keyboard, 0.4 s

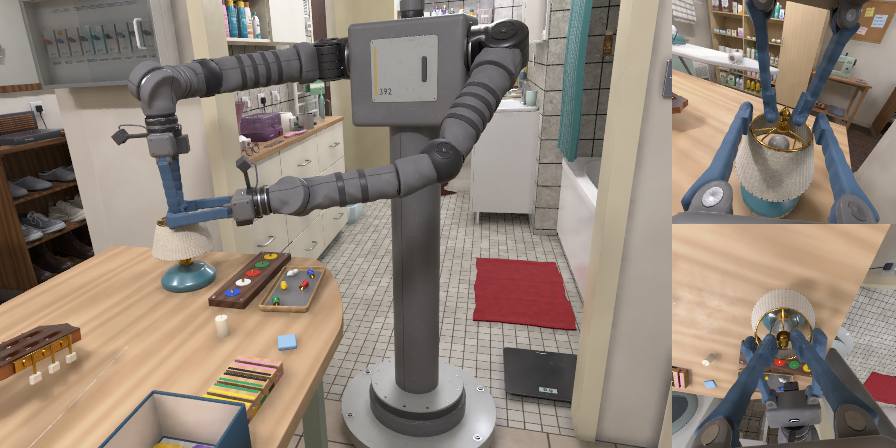R -360 278 981, 0 100 1, -12 -1 99, 21. L -354 292 981, -99 6 -9, -9 0 100, 91. Camera 453, -2 32 95, 100 6 0

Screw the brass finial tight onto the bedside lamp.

R> q45 L> x2
